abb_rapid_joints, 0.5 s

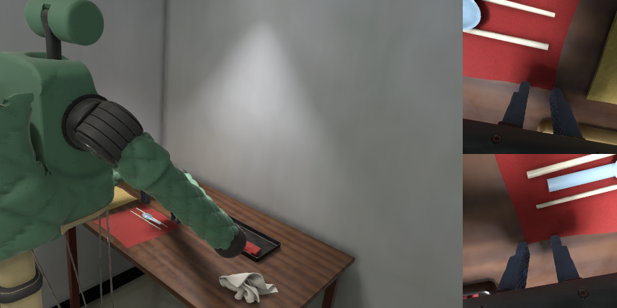R joints 41 18 -73 99 44 -94 71, 608 88 31, -1 0 -100, -1 100 0, 29. L joints 2 18 -6 110 19 -109 13, 609 317 30, 0 0 -100, -1 100 0, 28. Torso joints 856. Base. Camera -443 -1088 957, 71 60 -35, 67 -74 9
T_ROB_R: MoveAbsJ [40.6,18.3,-73.1,98.9,43.8,-94.3,71.0], vmax, fine, tool0;
T_ROB_R: g_MoveTo 29.2;
T_ROB_L: MoveAbsJ [2.2,17.8,-5.9,110.0,18.9,-108.9,12.5], vmax, fine, tool0;
T_ROB_L: g_MoveTo 27.8;
Set_torso [855.8];
Set_base [0.0,0.0,0.0];

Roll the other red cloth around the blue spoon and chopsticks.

T_ROB_R: MoveAbsJ [40.3,18.2,-74.1,97.6,43.4,-92.6,70.8], vmax, fine, tool0;
T_ROB_L: MoveAbsJ [1.6,17.7,-6.1,108.6,18.5,-106.9,12.2], vmax, fine, tool0;
Set_base [0.1,0.0,0.0];
